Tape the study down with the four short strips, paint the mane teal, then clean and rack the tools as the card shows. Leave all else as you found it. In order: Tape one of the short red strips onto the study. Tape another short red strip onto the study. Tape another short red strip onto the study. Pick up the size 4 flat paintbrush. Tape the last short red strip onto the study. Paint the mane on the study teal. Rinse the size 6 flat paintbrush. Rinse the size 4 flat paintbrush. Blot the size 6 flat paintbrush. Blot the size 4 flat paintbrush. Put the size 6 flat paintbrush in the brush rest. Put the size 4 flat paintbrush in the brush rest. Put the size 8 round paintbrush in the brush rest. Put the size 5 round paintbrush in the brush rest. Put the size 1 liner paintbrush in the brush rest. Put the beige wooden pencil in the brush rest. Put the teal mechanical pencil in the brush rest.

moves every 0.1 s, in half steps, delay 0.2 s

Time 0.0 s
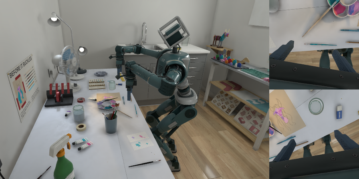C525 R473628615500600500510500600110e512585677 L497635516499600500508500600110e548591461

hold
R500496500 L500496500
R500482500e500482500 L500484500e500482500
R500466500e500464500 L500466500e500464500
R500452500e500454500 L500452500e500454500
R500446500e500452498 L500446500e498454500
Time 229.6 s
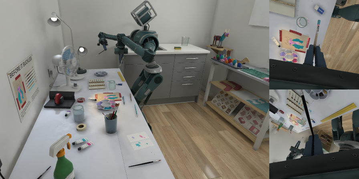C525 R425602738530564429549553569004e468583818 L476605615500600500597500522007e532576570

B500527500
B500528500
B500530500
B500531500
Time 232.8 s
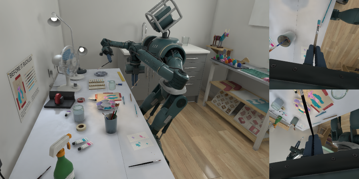C525 R454602615530564429549553569004e497583694 L504605491500600500597500522007e560576445

B500540500
B500539500
B500538500
B500537500
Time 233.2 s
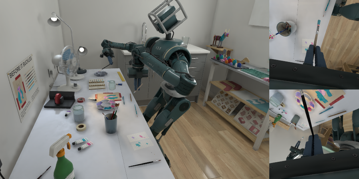C525 R458602598530564429549553569004e501583678 L508605475500600500597500522007e564576429

B500536500
B500535500
B500535500
B500534500
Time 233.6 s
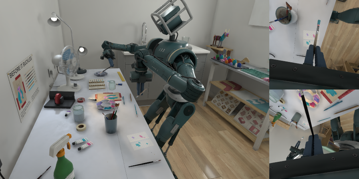C525 R461602583530564429549553569004e504583663 L512605460500600500597500522007e568576414

B500533500
B500532500
B500531500
B500529500
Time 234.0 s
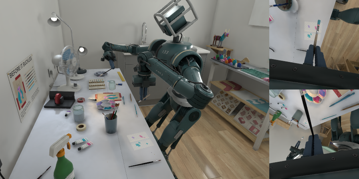C525 R464602569530564429549553569004e507583649 L515605446500600500597500522007e571576400

B500528500
B500527500
B500526500
B500524500
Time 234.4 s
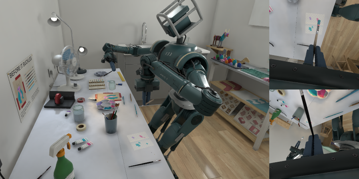C525 R467602557530564429549553569004e510583637 L518605434500600500598500522007e573576388

B500522500
B500521500
B500520500
B500519500
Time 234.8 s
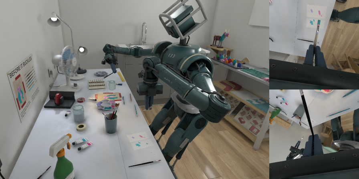C525 R469602547530564429549553569004e512583628 L520605424500600500598500522007e576576379

B500517500
B500516500
B500514500
B500512500
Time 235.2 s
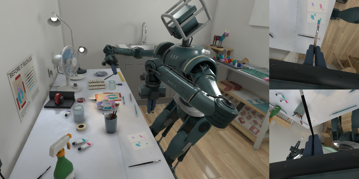C525 R471602540530564429549553569004e514583620 L522605416500600500598500522007e577576372

B500511500
B500509500
B500508500
B500506500
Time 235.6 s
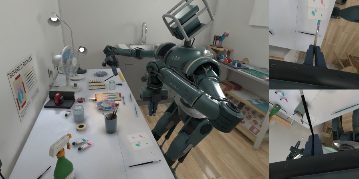C525 R472602535530564429549553569004e515583616 L523605411500600500598500522007e578576367

B500504500
B500503500
hold
hold
